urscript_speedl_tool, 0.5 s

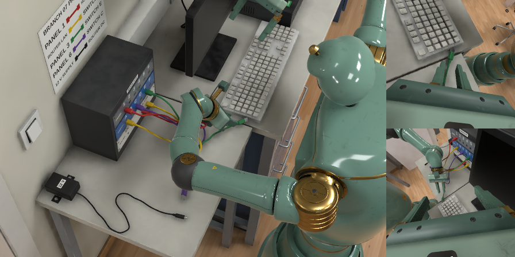R 172 1219 1260, -55 67 -50, -67 0 74, 110. L 131 1474 1107, 55 77 31, 51 -2 -86, 25. Base. Camera 1526, 1 81 59, 100 -1 0

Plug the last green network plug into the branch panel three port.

speedl(in_tool([0.000, 0.000, 0.000, 0.00, 0.00, 0.00]), a=5) # right
rq_move(0) # right
speedl(in_tool([0.015, 0.007, 0.069, 0.27, 0.01, 0.16]), a=5) # left
rq_move(196) # left
set_base([0.000, 0.000, 0.000])
